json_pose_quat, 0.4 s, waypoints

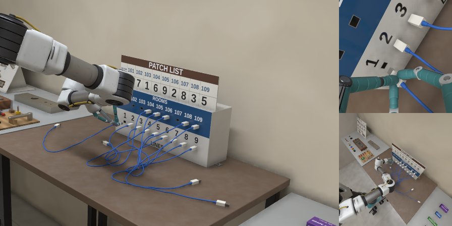R 685 111 72, 76 1 -65, -65 -1 -76, 2, tips 0 0 195, 11 3 198, -11 3 198. Base. Camera -512 -1253 646, 72 64 -28, 68 -73 7
{"arm": {"position": [0.685, 0.111, 0.072], "rotation": [0.297, -0.648, 0.637, -0.295], "gripper": 0.002, "thumb": [0.000, 0.000, 0.195], "index": [0.011, 0.003, 0.198], "middle": [-0.011, 0.003, 0.198]}, "base": [0.000, 0.000, 0.000]}

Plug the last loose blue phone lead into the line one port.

{"arm": {"position": [0.698, 0.111, 0.075], "gripper": 0.022, "index": [-0.024, -0.003, 0.182], "middle": [0.025, -0.002, 0.181]}}
